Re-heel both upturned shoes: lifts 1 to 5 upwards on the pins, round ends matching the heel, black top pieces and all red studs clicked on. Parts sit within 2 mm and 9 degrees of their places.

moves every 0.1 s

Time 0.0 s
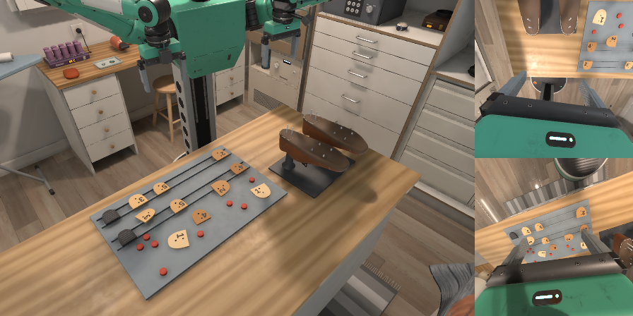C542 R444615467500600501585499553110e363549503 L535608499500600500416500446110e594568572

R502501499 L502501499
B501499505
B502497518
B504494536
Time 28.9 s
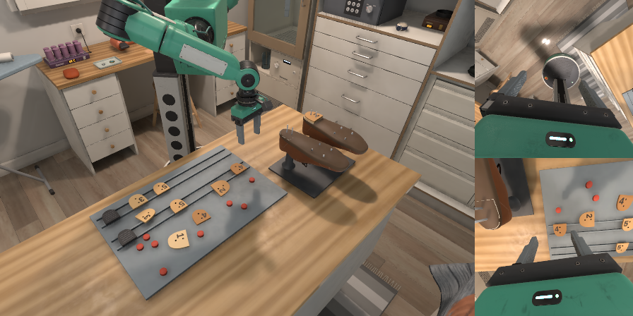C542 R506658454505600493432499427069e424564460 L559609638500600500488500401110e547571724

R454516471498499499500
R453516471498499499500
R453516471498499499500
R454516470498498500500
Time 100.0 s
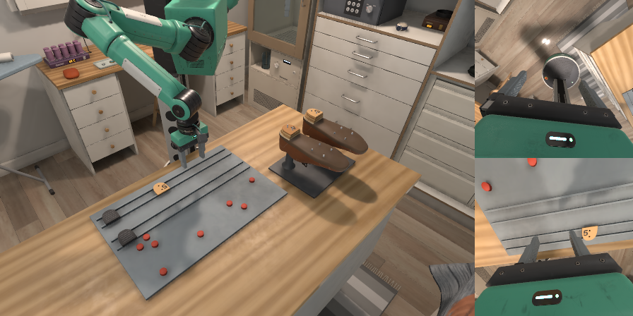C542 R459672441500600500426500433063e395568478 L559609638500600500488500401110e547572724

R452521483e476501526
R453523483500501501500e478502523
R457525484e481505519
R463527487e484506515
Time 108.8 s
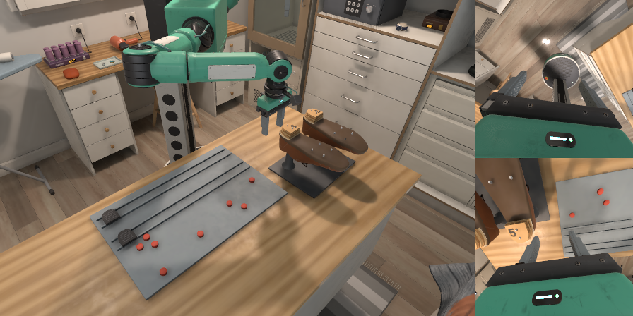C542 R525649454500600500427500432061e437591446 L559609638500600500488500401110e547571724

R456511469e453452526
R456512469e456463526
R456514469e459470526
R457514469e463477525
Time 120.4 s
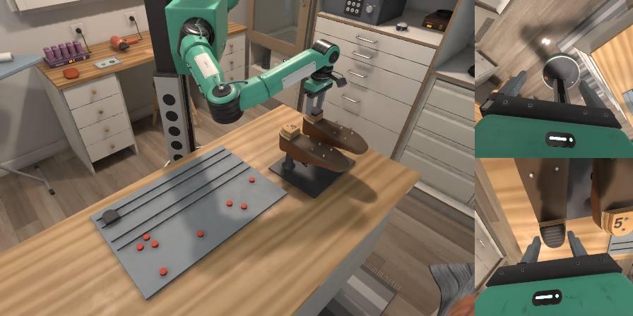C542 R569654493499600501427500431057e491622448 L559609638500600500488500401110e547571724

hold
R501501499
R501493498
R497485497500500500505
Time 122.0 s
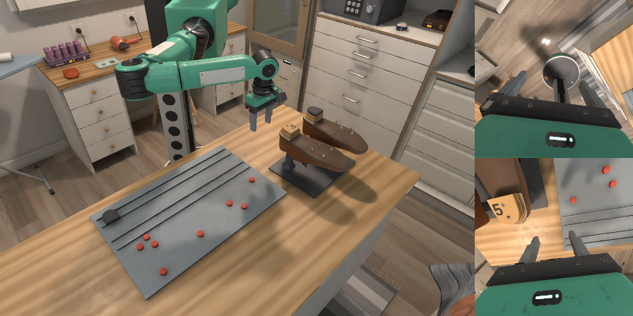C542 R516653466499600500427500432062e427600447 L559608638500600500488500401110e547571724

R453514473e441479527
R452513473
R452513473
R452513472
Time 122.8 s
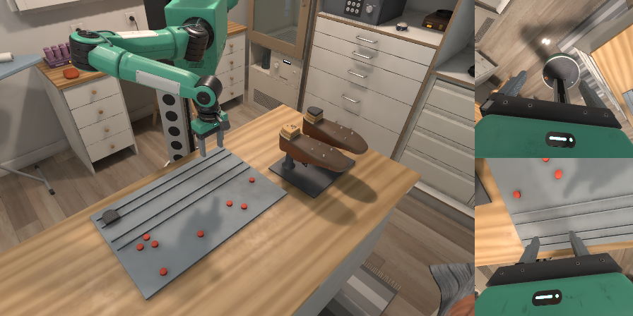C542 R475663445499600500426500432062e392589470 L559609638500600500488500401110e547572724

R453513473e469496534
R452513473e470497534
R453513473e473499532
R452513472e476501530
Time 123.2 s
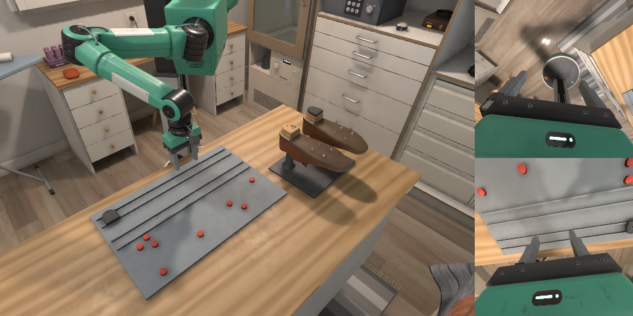C542 R455667434499600500426500433062e382589480 L559609638500600500488500401110e547572724

R452513472e478502528
R452513473e481504525
R453513473e483503523
R453514473e485505521
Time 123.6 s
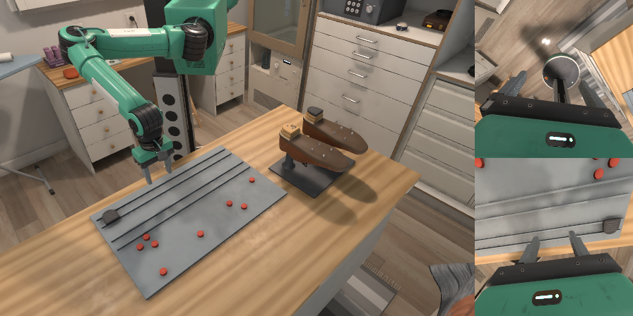C542 R434672424500600500426500433062e377592486 L559609638500600500488500401110e547572724

R452513473500501501500e487506518
R452513473e488508516
R452514473
R453517474
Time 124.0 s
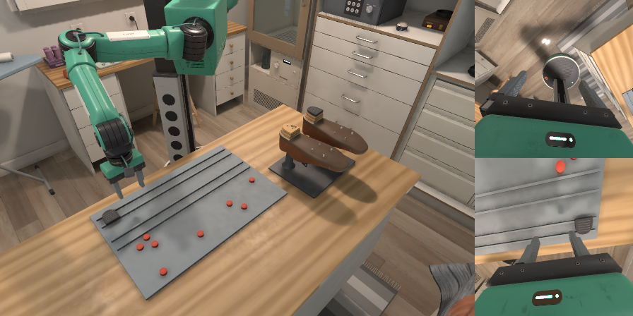C542 R414677413499600501425500433062e375596488 L559609638500600500488500401110e547572724

R457520475
R463523478
R477523485e495514505
R491521493
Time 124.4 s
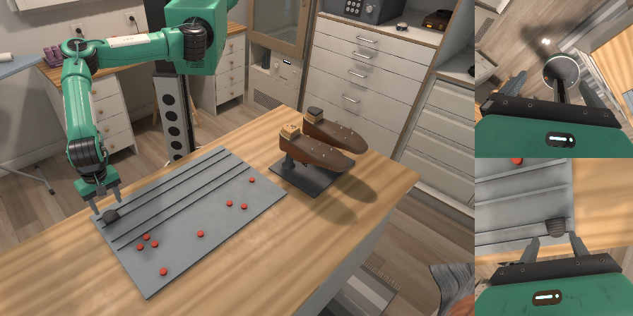C542 R398685405499600501425500433062e376602486 L559609638500600500488500401110e547572724

R499513497
hold
hold
R501502499
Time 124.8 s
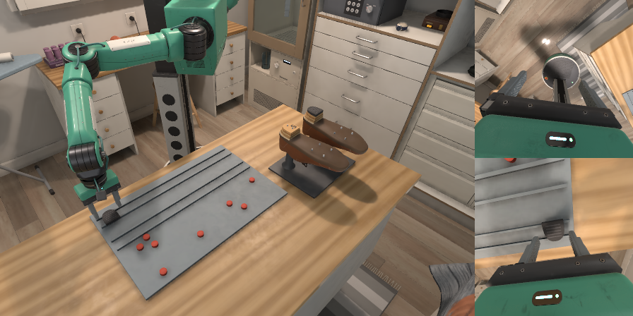C542 R398688405499600500426499433062e376604486 L559609638500600500488500401110e547572724

R500503499
R500508498500501500500
R501513497499501499500
R501516497
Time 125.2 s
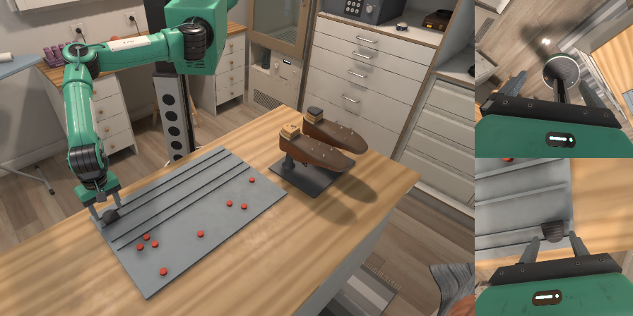C542 R398690404499600500425499434062e376605486 L559609638500600500488500401110e547572724

R501514498
R501509499
hold
hold
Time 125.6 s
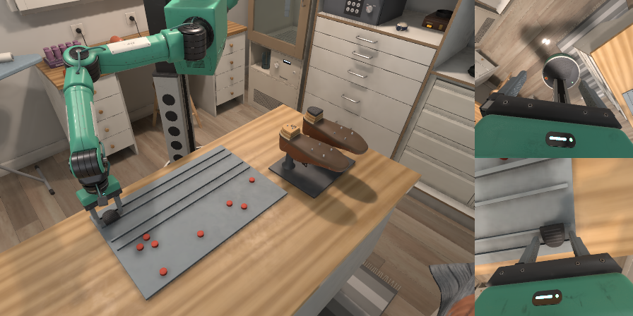C542 R398693404499600499425499434062e376607485 L559609638500600500488500401110e547572724

R501502499500500501475
hold
hold
R500503498
hold
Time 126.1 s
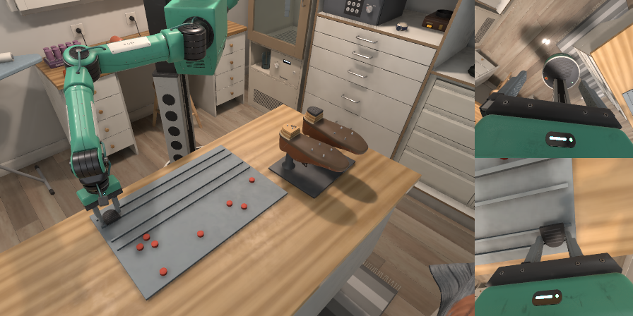C542 R398693404499600499425498434046e376607485 L559609638500600500488500401110e547572724

hold
hold
R502494499
R505485501
R517477507e490483517
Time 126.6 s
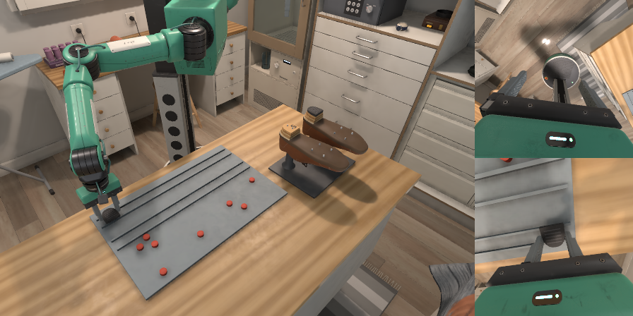C542 R398690405499600499425498434046e376605486 L559609638500600500488500401110e547572724

R530475514e490481518
R540477519e492479516
R545481521e494481513
R547485522
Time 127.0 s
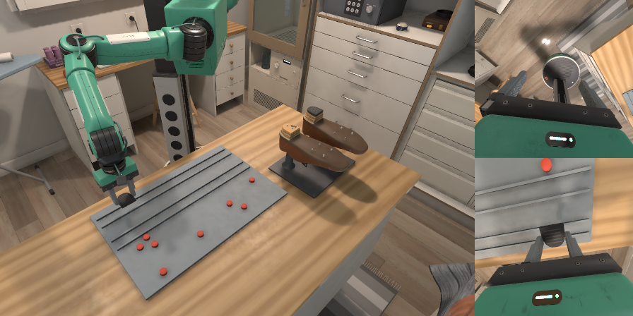C542 R413680412498600499425498434046e375598488 L559609639500600500488500401110e547572724

R549487523
R548487523501499499500e499486506
R549487523e499489505
R549487523e501490502
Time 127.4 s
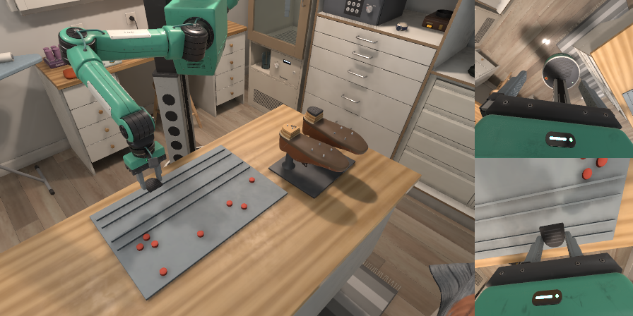C542 R434674422499600499425499433046e377593486 L559609638500600500488500401110e547572724

R548487522e503491499
R549487522e505492496
R549487523e507492494
R548488523e509493492
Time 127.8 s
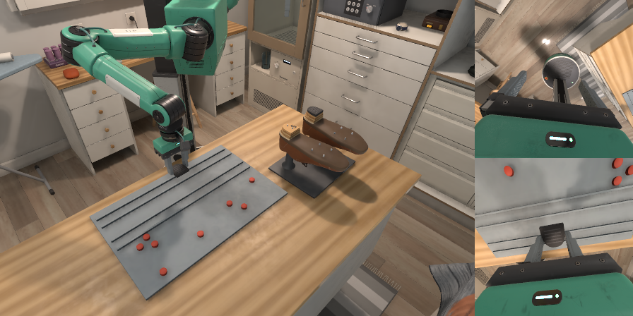C542 R454668432499600499425499433046e383590480 L559609638500600500488500401110e547572724

R548488523e510496490
R548487522e512497488
R549487522501499500500e514499485
R549487523e517501483
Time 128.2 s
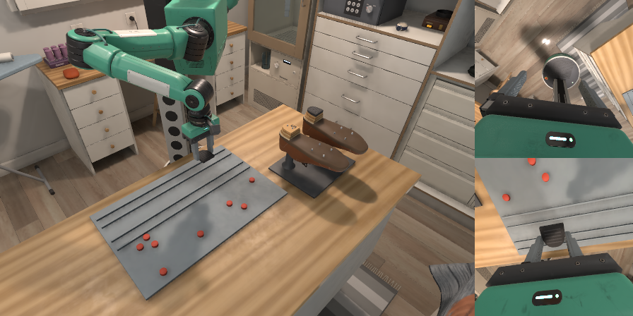C542 R474662442499600500426499433046e391589471 L559609638500600500488500401110e547572724

R549487523e521502481
R549487523e524503480
R549487522e527505479
R549487523e531509478
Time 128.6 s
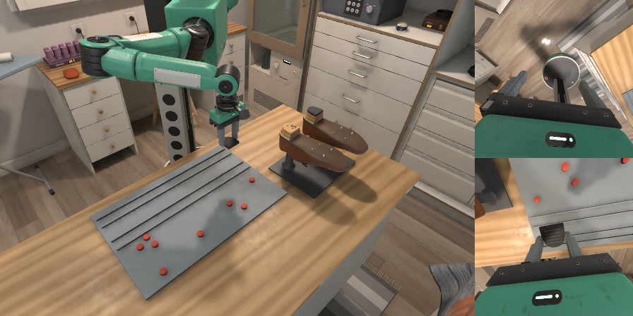C542 R494655452499600500426499433046e405591459 L559609638500600500488500401110e547572724

R549487523500499499500e535513478
R549487523
R550487523
R549487523
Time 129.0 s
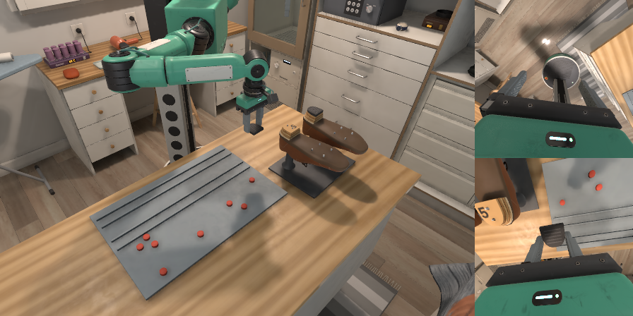C542 R514649461500600500427500432046e424598448 L559609638500600500488500401110e547572724

R549487523
R546488521
R543490520
R533493515
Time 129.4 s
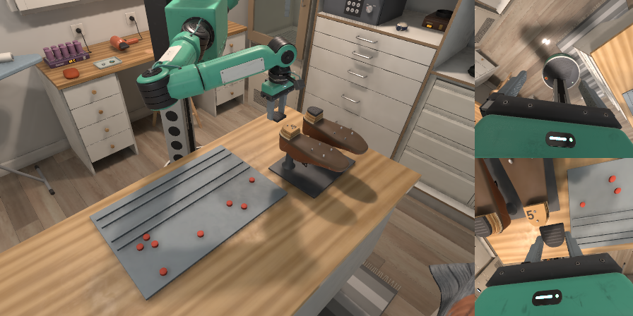C542 R533644471500600500427500432046e448608442 L559609638500600500488500401110e547572724

R522497510
R511502504
R504505500
hold
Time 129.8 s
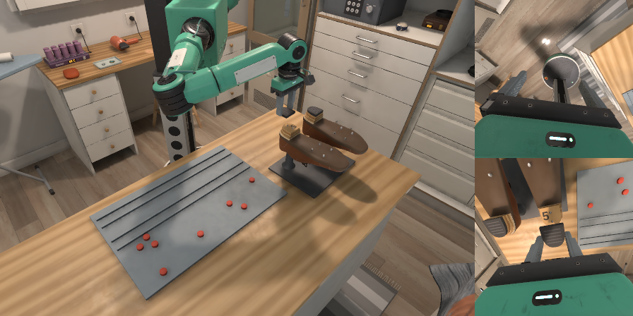C542 R539643474500600500426500432046e455611442 L559609638500600500488500401110e547571724

hold
hold
hold
hold
R506508494501499501500
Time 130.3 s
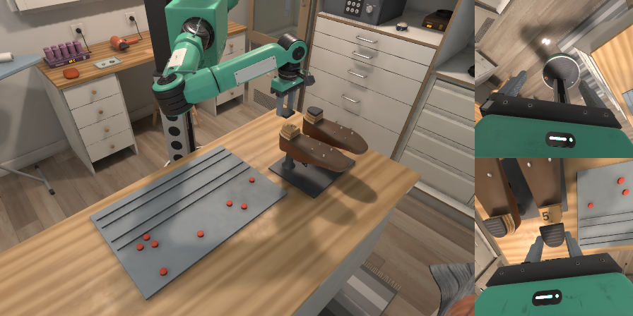C542 R539643474500600500427500432046e455611442 L559609638500600500488500401110e547572724

R511514489
R513518488
R512518489
R508516493
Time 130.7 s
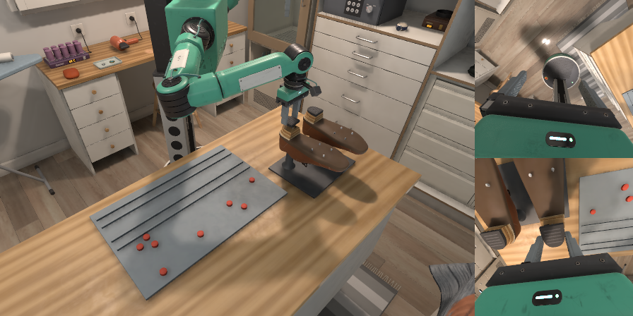C542 R544650469499600501427500432046e458612442 L559609638500600500488500401110e547572724

R504514496
R501511498
R501509498
R501511498
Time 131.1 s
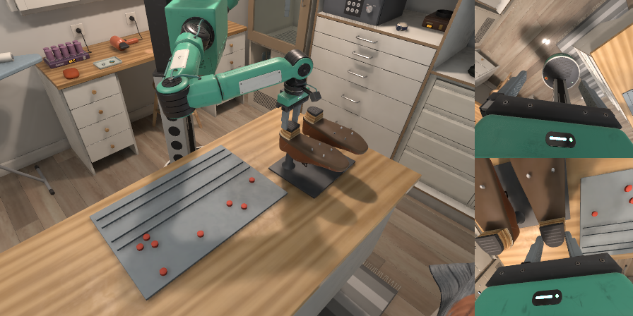C542 R544654469499600500427500432046e457613442 L559609638500600500488500401110e547572724

R501513499
R501516499
R502520499
hold
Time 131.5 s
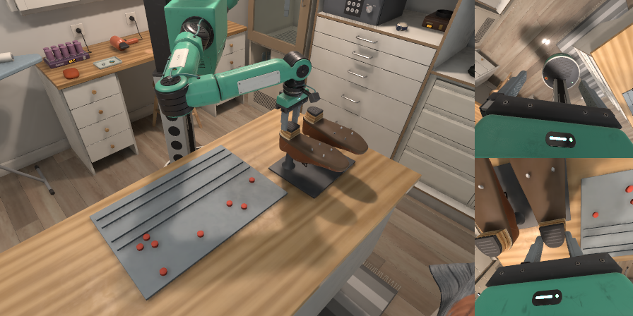C542 R544655469501600499427500432046e457613442 L559609639500600499488499401110e547571724

R502517498501500502500
hold
hold
R502510498
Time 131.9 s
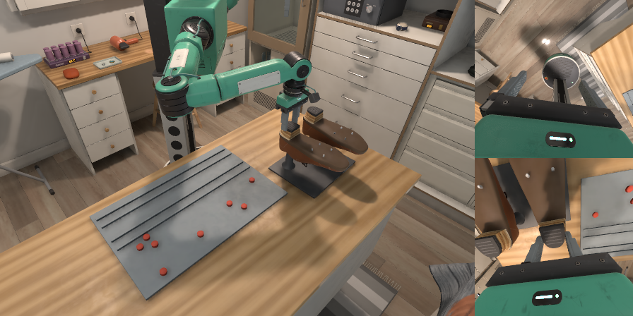C542 R544655469500600499427500432046e457613442 L559609639500600499488499401110e547571724

R501505498
R502502498
R502500498
hold
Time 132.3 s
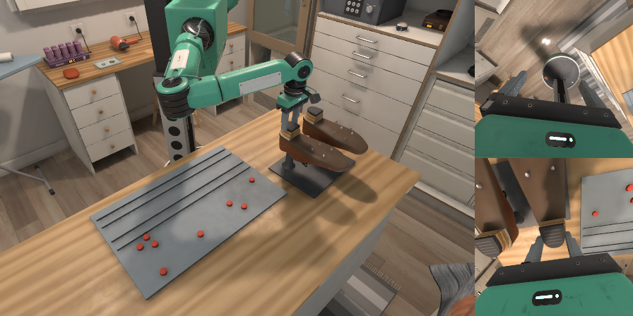C542 R544655469499600501427500432046e457613442 L559609638500600500488500401110e547572724

R502500498
hold
hold
R502500498500500500511
hold
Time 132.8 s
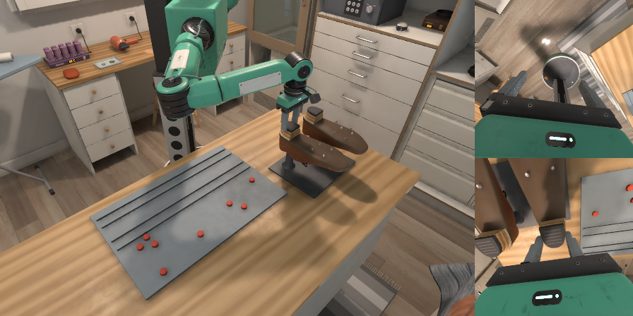C542 R544655469499600501427500432056e457613442 L559609638500600500488500401110e547571724

hold
hold
R501497499
R500490498
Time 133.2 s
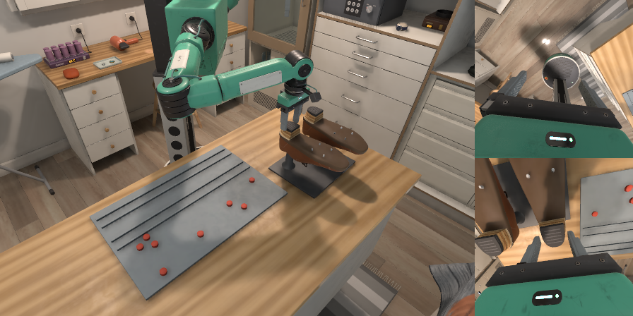C542 R544653469499600500427500432057e457613442 L559609638500600500488500401110e547571724

R493484493500500500478
R480484483
R468491474
R461502470
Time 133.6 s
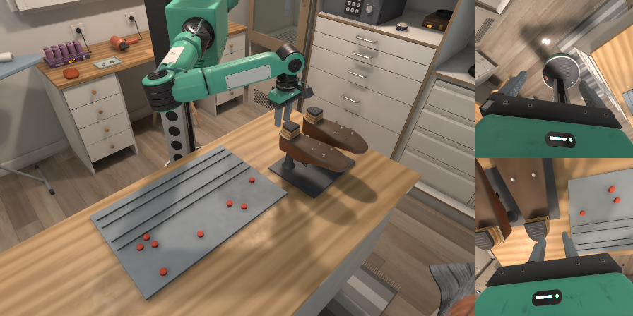C542 R534647462499600500427500432035e448608442 L559609638500600500488500401110e547571724

R462516470e448478509
R467529472
R473539476
R478546480500499500500
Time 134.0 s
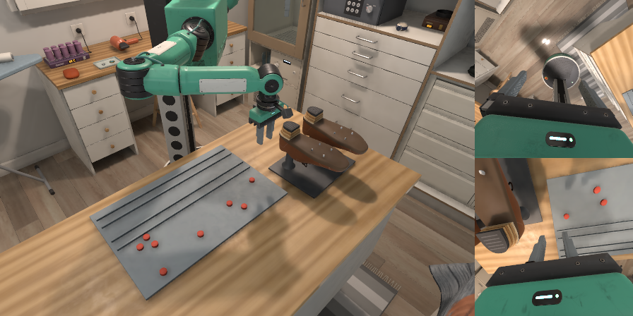C542 R520659452499600500427500432035e431600446 L559609638500600500488500401110e547571724

R482549483
R484552485
R487551487
R489549490
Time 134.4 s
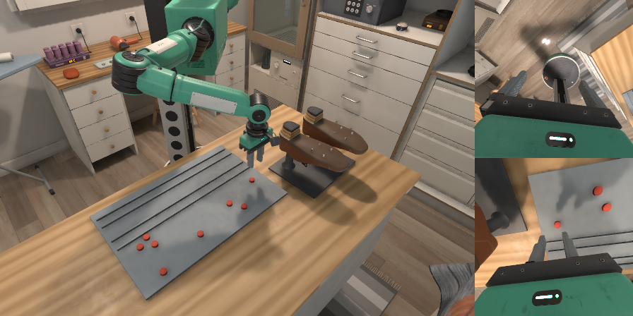C542 R513680446499600500428500431035e427597447 L559609638500600500488500401110e547571724

R493541492
R497530495e497500501
R500519497e496501501
R501509499
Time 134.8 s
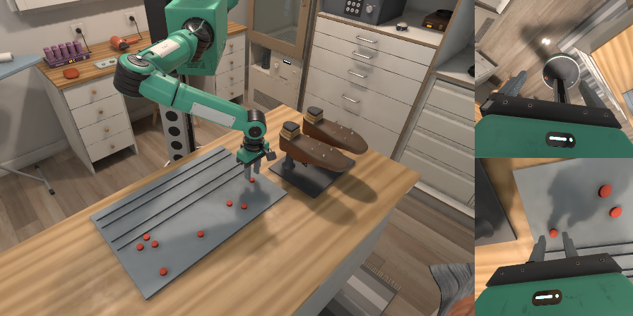C542 R511690445499600500428500431035e429598447 L559609638500600500488500401110e547572724

hold
hold
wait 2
R501508498
R501513498
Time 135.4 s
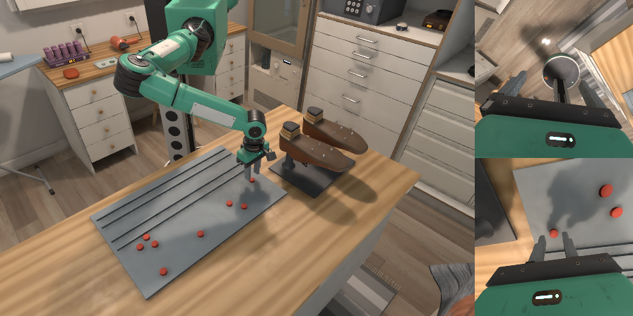C542 R511691445499600500428500431035e430598446 L559609638500600500488500401110e547571724

R502515499
R502513499
R501509499
hold
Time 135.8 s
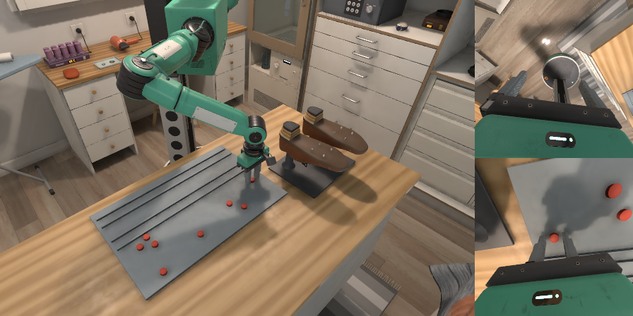C542 R512696445499600500428500431035e432600446 L559609638500600500488500401110e547572724

hold
R500502498501500500475
hold
R501503498
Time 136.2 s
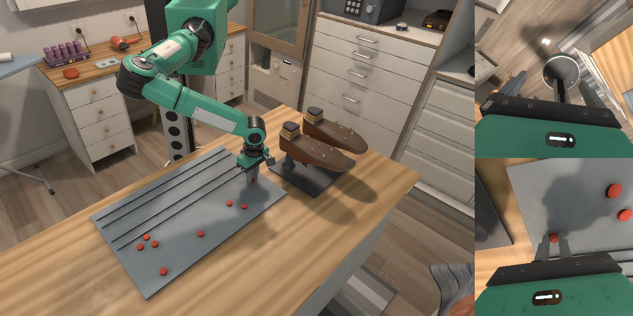C542 R511696445500600501428500431019e431599446 L559609638500600500488500401110e547571724

hold
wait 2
R502494499
R503484500
R508470502
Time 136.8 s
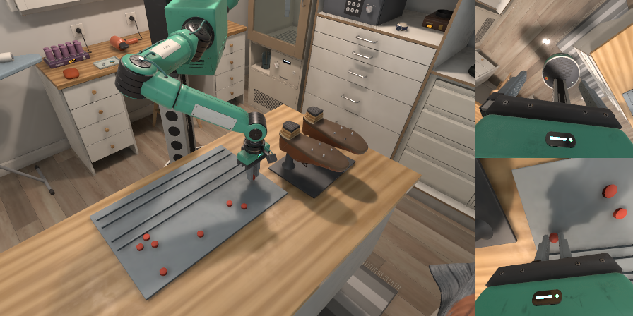C542 R512691445499600501428500431019e430599446 L559609638500600500488500401110e547572724

R514461505
R521455507
R525455508
R527456509
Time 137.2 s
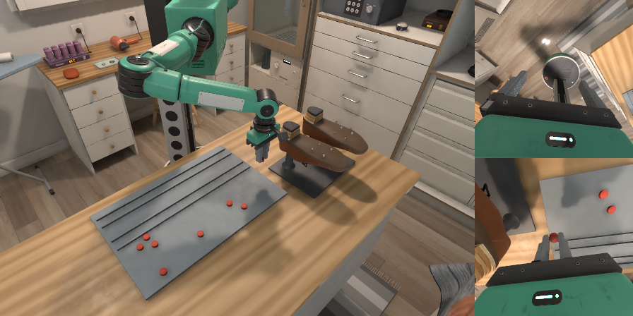C542 R521672449500600501428500431019e431599446 L559609638500600500488500401110e547572724

R528455510e512510496
R530456511e520513495
R532459512
R536464513
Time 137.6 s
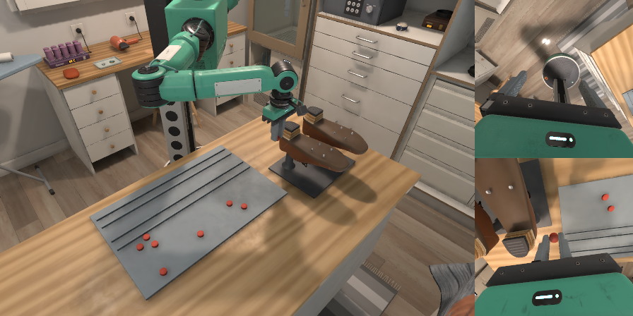C542 R533653454500600501428500431019e441605443 L559609638500600500488500401110e547572724

R541468515
R545476516e551518496
R549483518e556514500
R551491519
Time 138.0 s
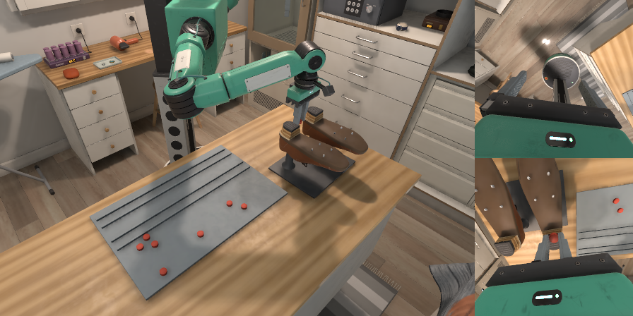C542 R552643461499600501427500431019e463613442 L559609638500600500488500401110e547571724

R551497519
R552501519
R553503520
R552504520e551498516
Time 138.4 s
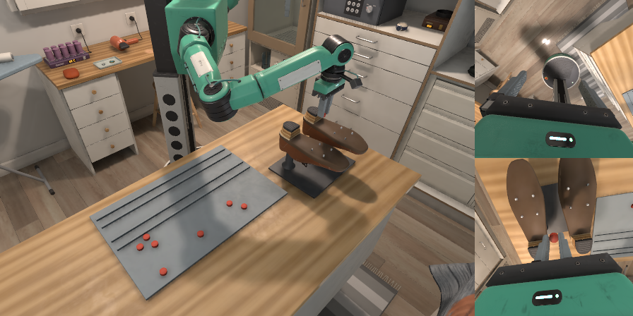C542 R573643470499600501428500431019e487618446 L559609638500600500488500401110e547571724

R551506520e545488516
R545514516e535488514
R536523512
R523527506
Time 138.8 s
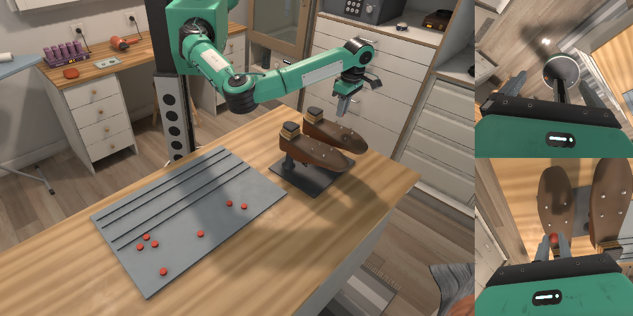C542 R590649476499600501428500431019e503616452 L559609639500600500488500401110e547572724

R511523502
R503516499
R501510499
hold
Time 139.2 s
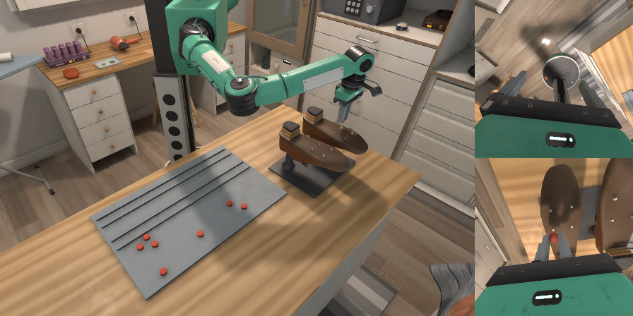C542 R591654476500600501428500431019e504618453 L559609638500600500488500401110e547572724

R501503499
hold
hold
R503508497
R504513496
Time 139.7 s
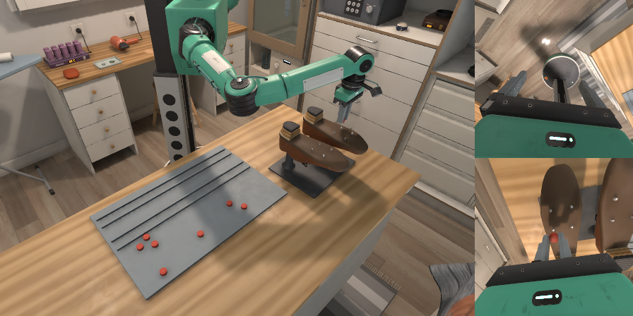C542 R591655476500600501428500431019e504619453 L559609638500600500488500401110e547572724

R504515496
R503514497
R502511498
R502509499
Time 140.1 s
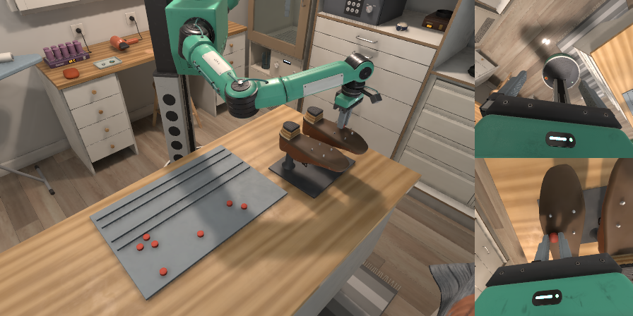C542 R592659475500600501428500431019e504620453 L559609638500600500488500401110e547572724

R502511499
R501514499
R501516499
R501520498
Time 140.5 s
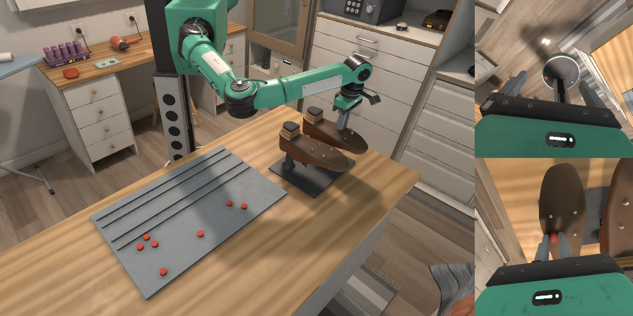C542 R592661476501600500427501431019e504621453 L559608639500600499488499401110e547572724

hold
hold
R501519498
hold
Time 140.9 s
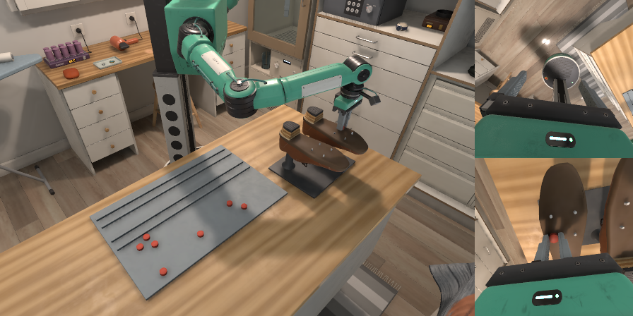C542 R592661476501600501427501431019e504621453 L559609639500600499488499401110e547572724

R501518498
R501511498
R501505498
R501501498
R501500498
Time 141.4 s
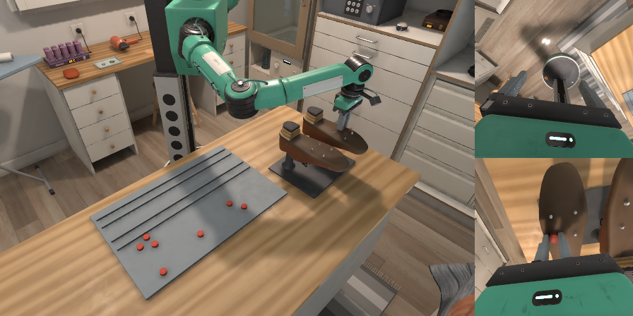C542 R592661476499600501428500431019e504621453 L559609638500600500488500401110e547572724

R501499498
hold
hold
R501499499500501500510
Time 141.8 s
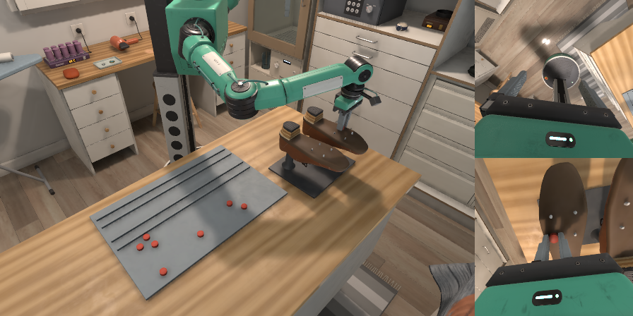C542 R592661476500600501428501431019e504621453 L559609638500600500488500401110e547572724

hold
R501500499500500501500
hold
R502502498
